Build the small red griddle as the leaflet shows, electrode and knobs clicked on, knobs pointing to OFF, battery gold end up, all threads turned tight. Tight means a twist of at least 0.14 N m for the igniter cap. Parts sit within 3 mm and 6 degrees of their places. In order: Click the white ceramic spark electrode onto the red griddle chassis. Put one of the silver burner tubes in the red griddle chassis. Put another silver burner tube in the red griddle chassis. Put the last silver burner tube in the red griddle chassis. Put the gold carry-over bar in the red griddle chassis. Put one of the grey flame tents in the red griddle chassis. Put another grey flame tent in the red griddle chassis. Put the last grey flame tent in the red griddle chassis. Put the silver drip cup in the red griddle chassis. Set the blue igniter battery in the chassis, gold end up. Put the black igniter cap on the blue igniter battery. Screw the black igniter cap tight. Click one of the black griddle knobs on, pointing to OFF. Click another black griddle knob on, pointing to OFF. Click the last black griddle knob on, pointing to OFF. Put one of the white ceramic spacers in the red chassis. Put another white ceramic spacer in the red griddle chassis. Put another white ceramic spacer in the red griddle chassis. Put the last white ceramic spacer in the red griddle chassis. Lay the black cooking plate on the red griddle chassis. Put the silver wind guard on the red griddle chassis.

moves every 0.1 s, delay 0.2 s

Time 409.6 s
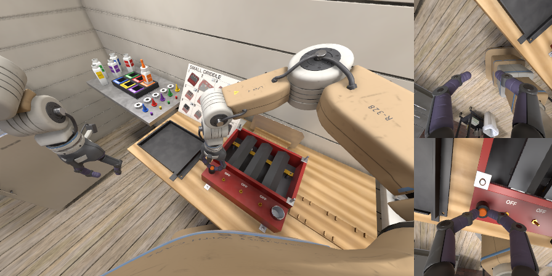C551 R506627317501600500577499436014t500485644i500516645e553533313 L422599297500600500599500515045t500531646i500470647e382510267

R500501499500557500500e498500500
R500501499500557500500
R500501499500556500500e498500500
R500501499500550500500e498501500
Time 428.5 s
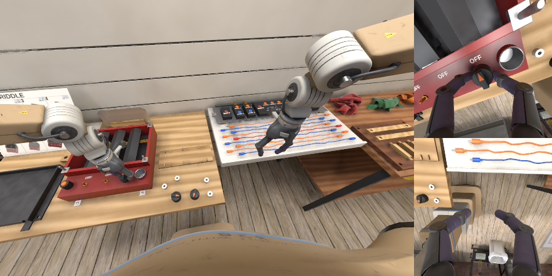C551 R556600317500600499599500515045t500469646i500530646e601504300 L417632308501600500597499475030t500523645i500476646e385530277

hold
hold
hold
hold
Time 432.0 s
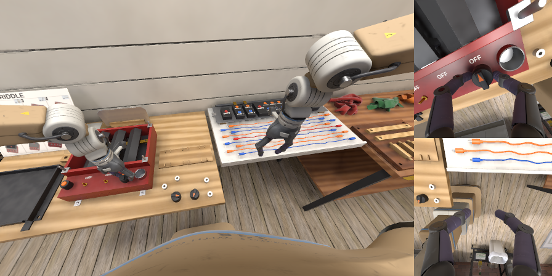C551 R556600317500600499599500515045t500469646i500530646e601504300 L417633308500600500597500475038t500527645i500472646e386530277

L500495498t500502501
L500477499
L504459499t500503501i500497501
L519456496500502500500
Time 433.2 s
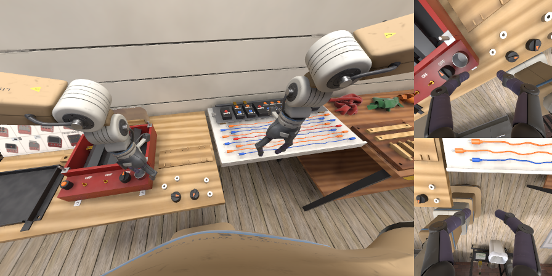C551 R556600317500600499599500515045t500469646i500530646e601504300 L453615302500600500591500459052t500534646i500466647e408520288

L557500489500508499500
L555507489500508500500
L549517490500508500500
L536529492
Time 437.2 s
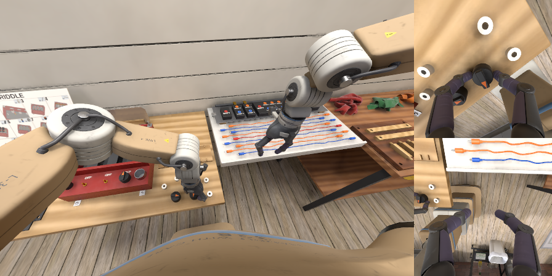C551 R555600317500600499599501515045t500469646i500530646e600504300 L487648296500600500583500444034t500525646i500474647e443548291

Lt500486495i500523492
Lt500476490i500536483
Lt500474488i500539480
Lt500473488i500539480
hold
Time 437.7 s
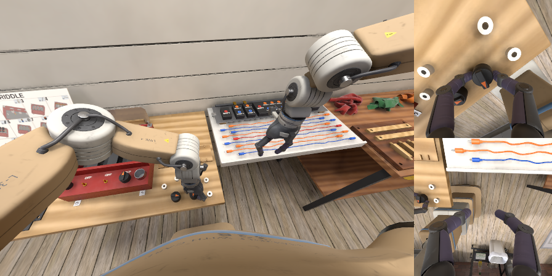C551 R555600317500600499599501515045t500469646i500530646e600504300 L487648296500600500583500444030t500523645i500476646e443548291

Lt500474489
hold
L499495499
L499479499
L499462499
L499448499
L497444499500499500500e492458502
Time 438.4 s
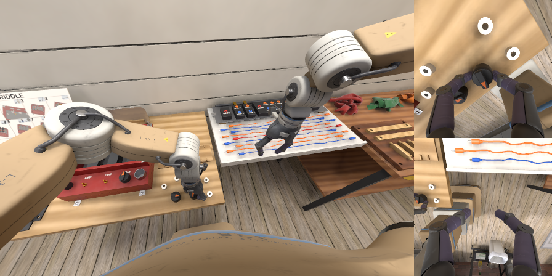C551 R555600317499600499599501515045t500469646i500530646e600504300 L487643296500600500583500444030t500523645i500476646e441543292

L489447500500495500500e485457501
L481454500500488500500e481458498
L476469501499476500500e479469497
L473482501499466500500
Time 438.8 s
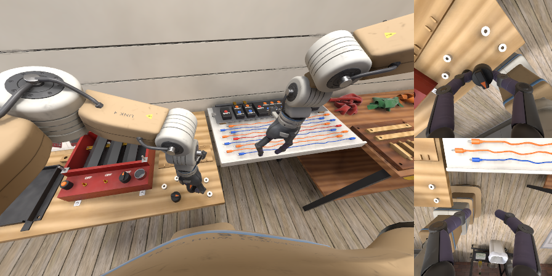C551 R555600317499600499599501515045t500469646i500530646e600505300 L484622296500600501585500448030t500523645i500476646e435527293

L469491502499460500500e472494498
L466496502499459500500e470495497
L464497502500459501500e469496496
L463498502500459501500e468500495
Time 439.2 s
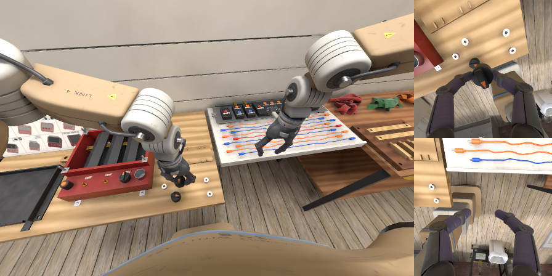C551 R555600317499600499599501515045t500469646i500530646e600504300 L471615298501600500600499500030t500523645i500476646e424521291

L463499502500459500500e466502493
L462499502500459500500e466505492
L462499502500459500500e466504490
L462499503500459501500e472496489
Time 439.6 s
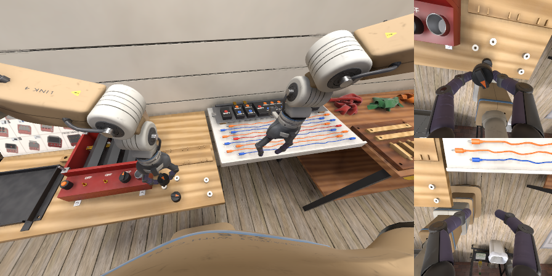C551 R556600317499600499599501515045t500469646i500530646e601504300 L459615299501600500588499548030t500523645i500476646e410521289

L463499502500459501500e473494487
L464498503500459500500e473498486
L463499502500459500500
L463499502500460500500
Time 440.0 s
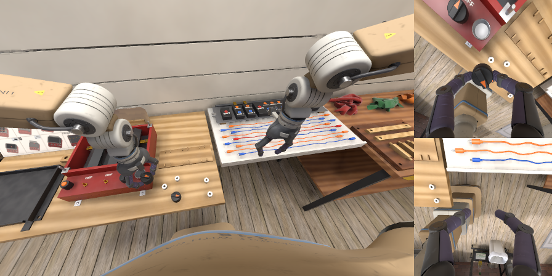C551 R556600317499600499599501515045t500469646i500530646e601505300 L443615300500600500546500589030t500523645i500476646e397521283

L463499502500460501500
L464499503500460501500
L464499503500460501500
L463499502500459500500
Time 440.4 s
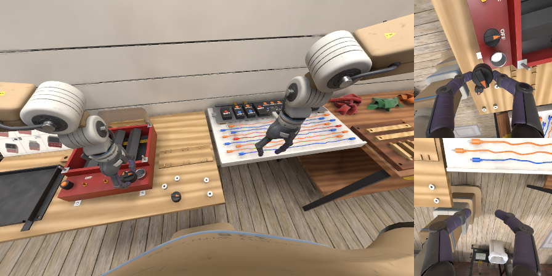C551 R556600317500600499599501515045t500469646i500530646e601505300 L429615302500600500491500600030t500523645i500476646e386523276

L464499502500459500500e480503482
L464499502500459501500e484501484
L464499503500459501500e486500485
L465500502500460501500e489498487
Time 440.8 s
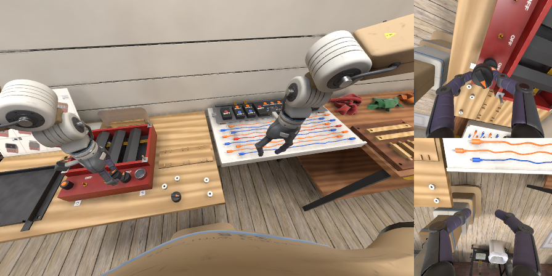C551 R556600317500600499599501515045t500469646i500530646e601504300 L412615303500600500432500573030t500523645i500476646e378524268

L469506502500463501500e492501491
L474514502501468501500e494507494
L484523501501481500500e497516499
L492528500e498522502
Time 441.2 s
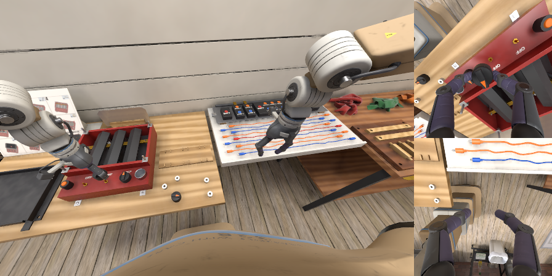C551 R556600317500600499599500515045t500469646i500530646e601504300 L399618305500600500404500529030t500523645i500476646e374525264

L498519499e501514504
Le502505503
hold
hold
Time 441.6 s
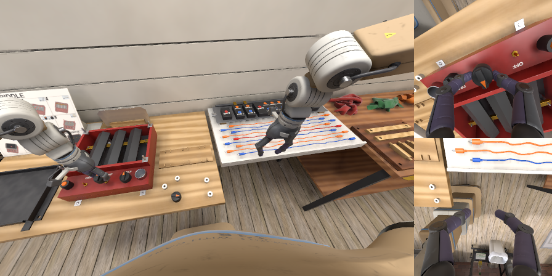C551 R556600317500600499599500515045t500469646i500530646e601505300 L397627305500600500403500523030t500523645i500476646e373531264

hold
hold
hold
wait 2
L502498498
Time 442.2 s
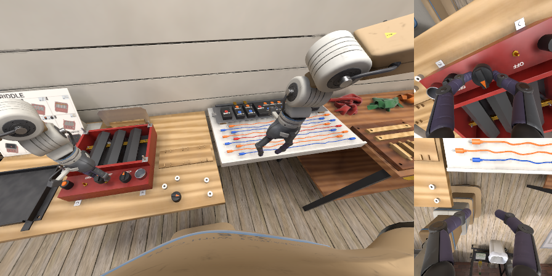C551 R556600317500600499599500515045t500469646i500530646e601504300 L397626305500600500403500523030t500523645i500476646e373530264

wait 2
L501499499
hold
L501499499499500500500
L500501500496500500500
L499502501494500499500
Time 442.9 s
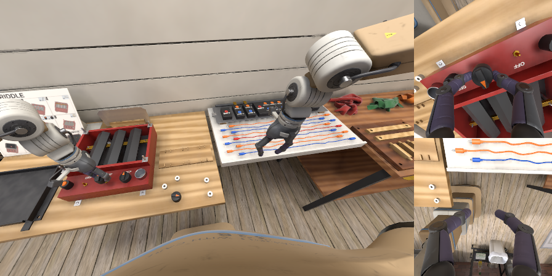C551 R556600317500600499599500515045t500469646i500530646e601504300 L397626305500600499403500523030t500523645i500476646e373530264

L500504501495499499500
L501504500
L500504499
L500503499
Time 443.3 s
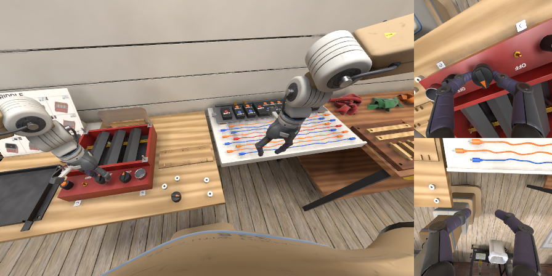C551 R556600317500600499599500515045t500469646i500530646e601504300 L397628305501600493403503522030t500523645i500476646e376532267

L501504499
L501505499
L501505499
L500504499
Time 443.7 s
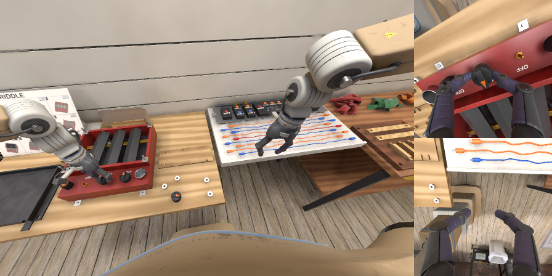C551 R556600317500600499599500515045t500469646i500530646e601504300 L397631305501600494403502522030t500523645i500476646e376533268

L500503499
L501503498
L501502499
L500498499
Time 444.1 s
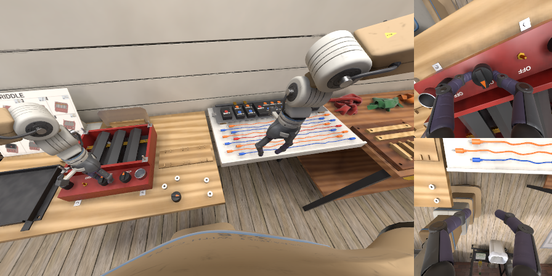C551 R556600317500600499599500515045t500469646i500530646e601504300 L397632305501600494403502523030t500523645i500476646e376534268

hold
hold
L501499499
hold
hold
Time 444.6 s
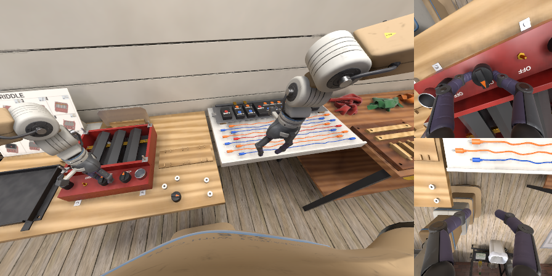C551 R556600317500600499599500515045t500469646i500530646e601504300 L397632305501600494403502522030t500523645i500476646e376534268

L501503499t500470485i500545474
L501507499t500460476i500556459
L500511498t500459475i500557457
L500513498t500459475i500557457
L501513498t500459475
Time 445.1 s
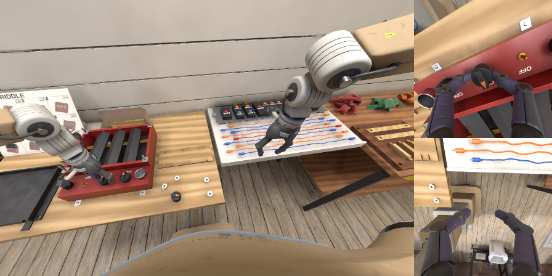C551 R556600318500600500599501515045t500469646i500530646e601505301 L396633306501600494403502522029t500522645i500476645e376535269

L501511499
L500507499
L500503499
L500499499
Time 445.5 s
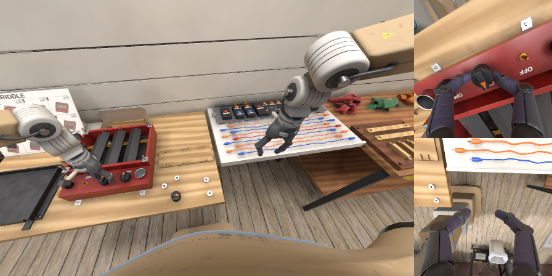C551 R555600318500600499599501515045t500469646i500530646e600505301 L396633306501600494403502523029t500522644i500477645e376535270

L500496499
L500496499500500500500
hold
hold
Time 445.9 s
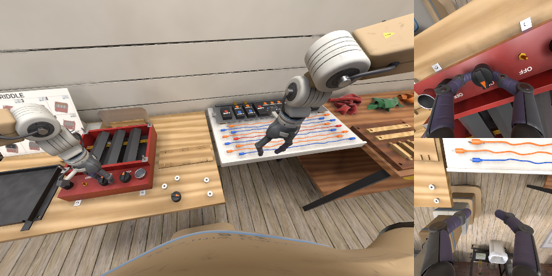C551 R556600317500600499599500515045t500469646i500530646e601504300 L397633305501600493403503523029t500522644i500476645e376535268

hold
hold
L501498499
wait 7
Lt500469485i500545475
Lt500490497i500515496
Lt500501500i500499500
Lt500503500i500497500
Lt500505500i500495500
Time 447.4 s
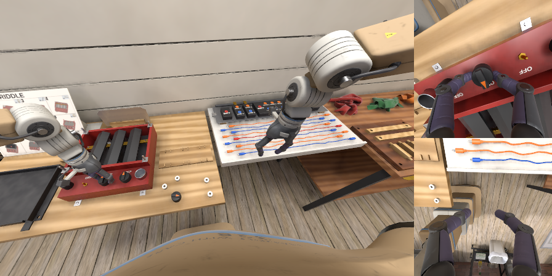C551 R556600317500600499599500515045t500469646i500530646e601504300 L397633305501600493403503523033t500525645i500475646e376535268

Lt500507500i500494500
hold
Lt500503501
L500495498
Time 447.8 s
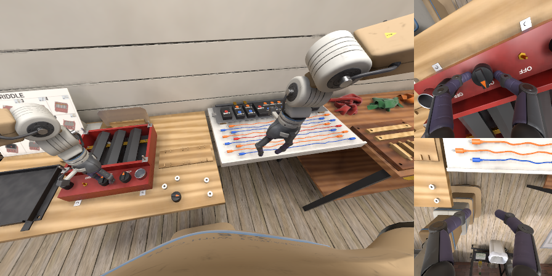C551 R556600317500600499599500515045t500469646i500530646e601504300 L397633305501600493403502523045t500531645i500469646e376535268

L501477499
L503460499500502500500t500502500i500498500
L510458497500511500500
L517467496500521500500t500502500e508474504
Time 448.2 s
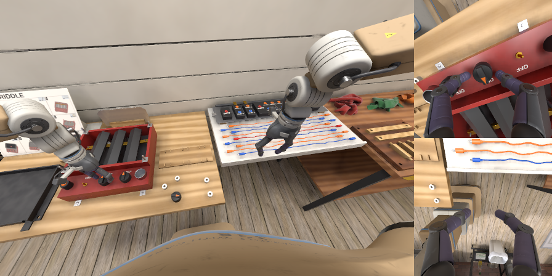C551 R556600317500600499599500515045t500469646i500530646e601504300 L397625305501600494403502524048t500532646i500468646e376530267

L523480495499530499500e512478509
L526490495499537499500e514486512
L529496494499541498500e514492513
L530499494500541498500
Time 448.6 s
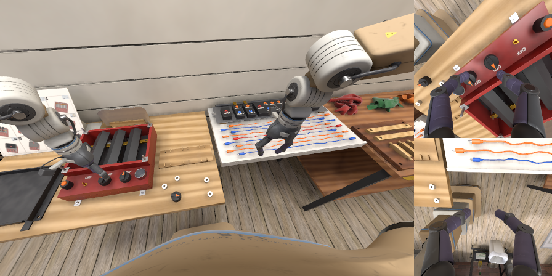C551 R556600317500600499599500515045t500469646i500530646e601504300 L407616304499600494424503565051t500534646i500467646e379522269

L531499494500541498500
L531499494500541499500
L531498493500541499500
L531499493500541498500
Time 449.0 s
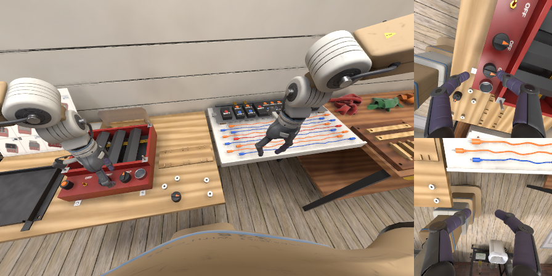C551 R556600317500600499599500515045t500469646i500530646e601504300 L418616302497600494465504594051t500534646i500467646e385520274

L530499494500541498500
L531499494500541498500
L531498494500541498500
L531499493500541498500
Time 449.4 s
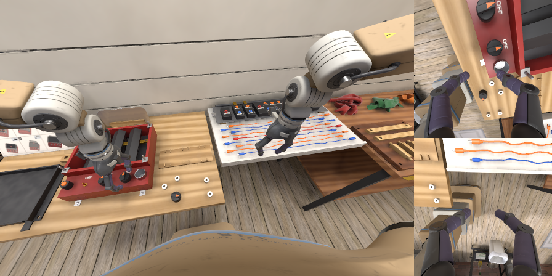C551 R556600317500600499599500515045t500469646i500530646e601504300 L430616300497600496523505597051t500534646i500467646e392519280

L531499493500542498500
L530499493500541498500
L530499494500541498500
L529499494500541498500
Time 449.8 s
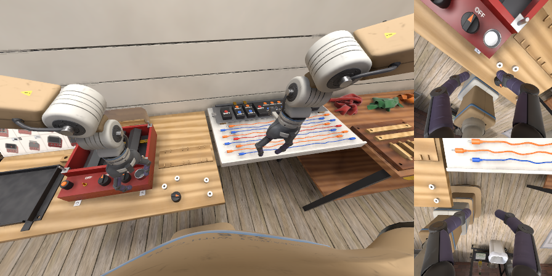C551 R556600317500600499599500515045t500469646i500530646e601504300 L444616297497600498577504563051t500534646i500467646e401518284

L529499494500541498500e527495508
L529499494500541498500
L527501494500540499500
L525504495500541498500
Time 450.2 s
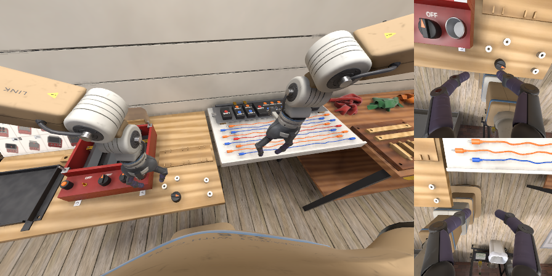C551 R556600317500600499599500515045t500469646i500530646e600505300 L456616295498600499600502509051t500534646i500467646e412516288

L520508496500540498500
L518513495500538498500
L517525495501523499500
L516535496
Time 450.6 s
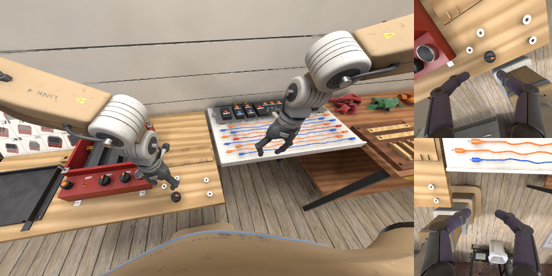C551 R556600317500600499599501515045t500469646i500530646e600505300 L465621294500600499590500457051t500534646i500467646e421518290

L509538497500501499500
L502533498
L499520498
hold
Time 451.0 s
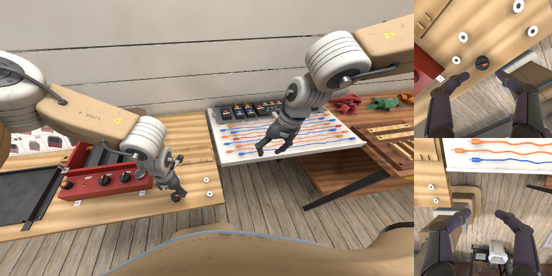C551 R555600317499600499599501515045t500469646i500530646e600505300 L468634293500600499589499454051t500534646i500467646e426530293

hold
hold
hold
hold
hold
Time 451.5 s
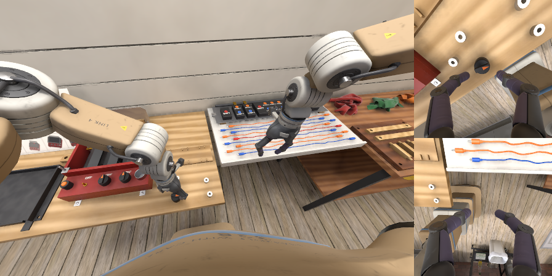C551 R555600317499600499599501515045t500469646i500530646e600505300 L468636293500600499589499455051t500534646i500467646e427531293

hold
L498499499
hold
L498499499
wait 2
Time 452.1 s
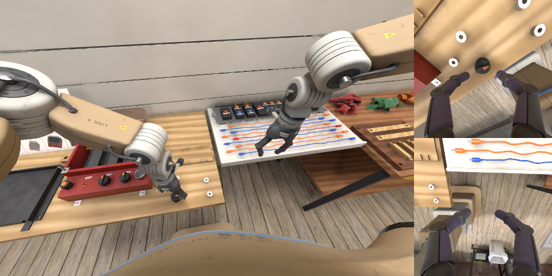C551 R555600317500600499599501515045t500469646i500530646e600505300 L468636294500600499589499455051t500534646i500467646e426531293

L499500499
L499507499500501500500
L499514499501502500500
L499518499501503500500
L499519498500503501500
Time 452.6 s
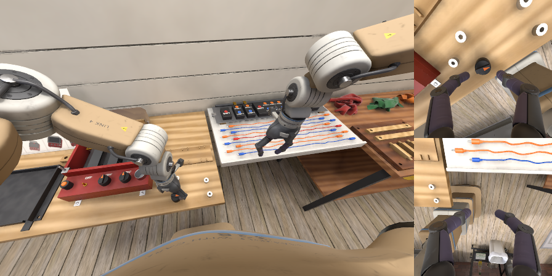C551 R555600317500600499599501515045t500469646i500530646e600505300 L468639294500600500589499454051t500534646i500467646e427533293

L500518499500503500500
L500517499501503500500e499521499
L499510499501502500500e496516499
Le499506500
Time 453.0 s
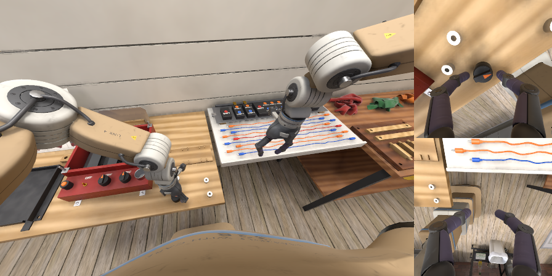C551 R555600317499600499599501515045t500469646i500530646e600505300 L468648294500600500586500450051t500534646i500467646e428540293

hold
hold
hold
hold
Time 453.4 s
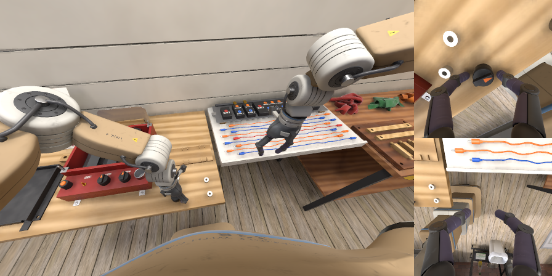C551 R555599317499600499599501515045t500469646i500530646e601504300 L468647294500600500586500449051t500534646i500467646e428541293

Lt500495500i500504501
hold
Lt500495500i500504500
Lt500495500i500505500
Lt500495500i500505500
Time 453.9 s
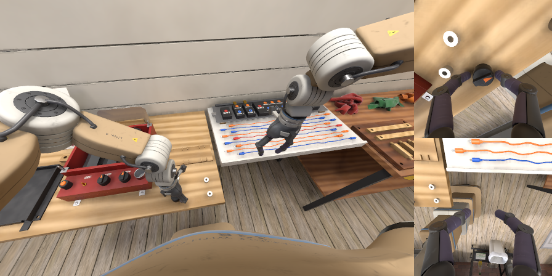C551 R555599317500600499599501515045t500469646i500530646e601504300 L468647294500600500586500449043t500529646i500470647e428541293

Lt500495500i500505500
Lt500495500i500505500
Lt500495499i500508498
Lt500486495i500523492
Lt500476490i500536484
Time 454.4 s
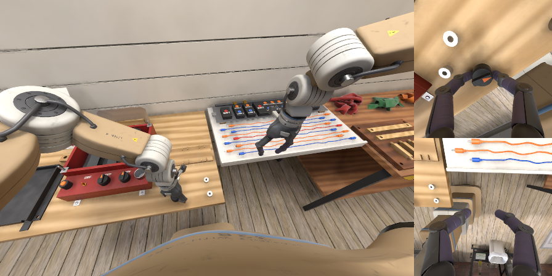C551 R555599317500600499599501515045t500469646i500530646e601504300 L468647294500600500586500449033t500524646i500474647e428541293

Lt500474488i500538481
Lt500473488i500539481
hold
hold
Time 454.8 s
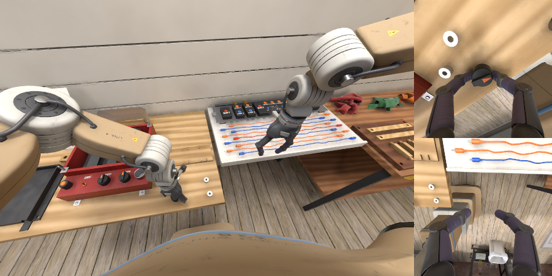C551 R555599317500600499599501515045t500469646i500530646e601504300 L468647294500600500586500449030t500522645i500475646e428541293

L500480499t500474489
L499460499
L499445499
L496442499500499500500
L485445500499494500500
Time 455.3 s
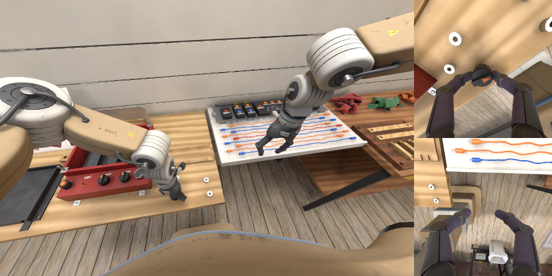C551 R555599317500600499599501515045t500469646i500530646e601504300 L468634294500600501586500449030t500522645i500475646e425531293

L472453501499486500500
L458470502499476500500
L446483504500467500500
L441494504500463500500
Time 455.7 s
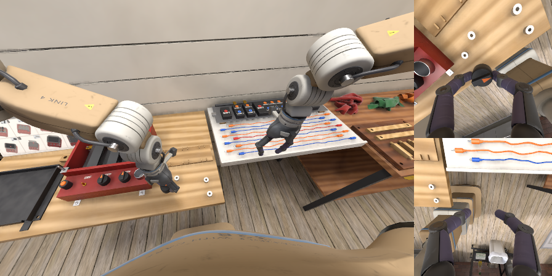C551 R555599317499600499599501515045t500469646i500530646e600504300 L460617294500600501592500461030t500522645i500475646e412517288

L439497504500463501500e450499477
L439499504499464501500e453500474
L439499504500464501500e456502471
L440499504500464500500e460505469
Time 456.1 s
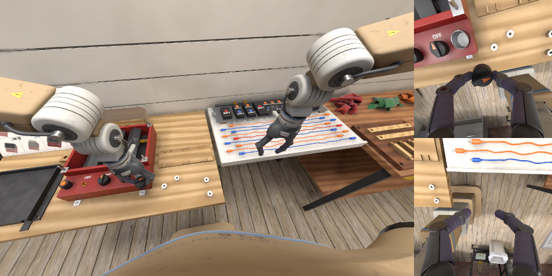C551 R556600317499600499599501515045t500469646i500530646e601504300 L434615297500600500599500516030t500522645i500475646e392518279

L440499505500465501500
L440499505500465501500
L440499504500464501500
L440498504500464501500
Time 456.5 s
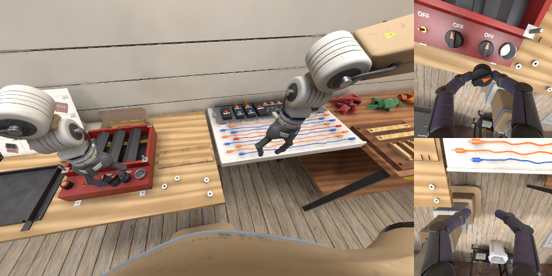C551 R556600317500600499599501515045t500469646i500530646e601505300 L413615299500600500582500557030t500522645i500475646e376520266

L441499504500465501500
L445506504500467501500
L453514504501470501500
L469524503501481501500
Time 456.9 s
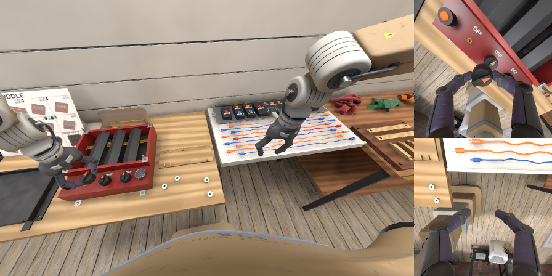C551 R556600317500600499599500515045t500469646i500530646e601505300 L386616301501600499539501592030t500522645i500475646e369524256

L487528501501493501500
L497520500
hold
L502499499
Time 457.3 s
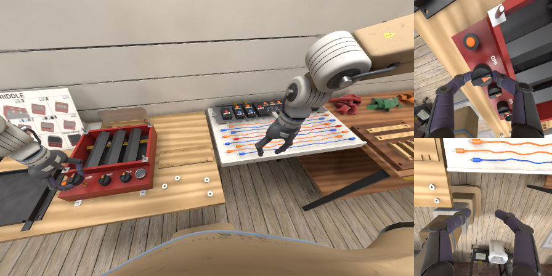C551 R556600317500600499599500515045t500469646i500530646e601505300 L377626302500600499523500597030t500522645i500475646e368529256

hold
hold
hold
hold
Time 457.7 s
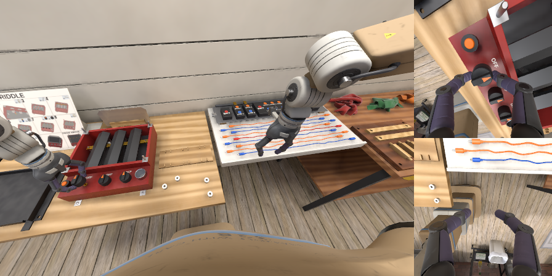C551 R556600317500600499599500515045t500469646i500530646e601505300 L377627302500600500523500597030t500522645i500475646e368530256

hold
hold
L503498499
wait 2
L501498499
hold
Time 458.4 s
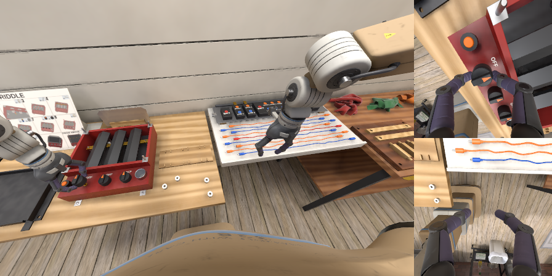C551 R556600317500600499599500515045t500469646i500530646e601505300 L378627302500600500523500597030t500522645i500475646e368530256

hold
L501500499499500500500
L501502499499501500500
L502504499
L501504499
L501504499
L501503499
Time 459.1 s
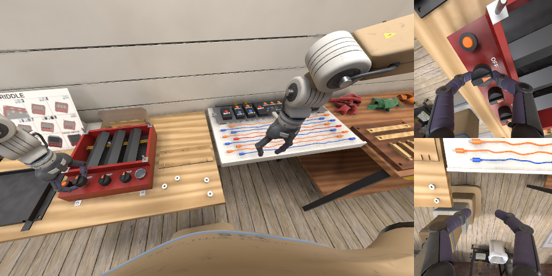C551 R556600317500600499599500515045t500469646i500530646e601505300 L378628302500600499524501597030t500522645i500475646e369530257

L501503499
L501504499
L501504499
L501504499
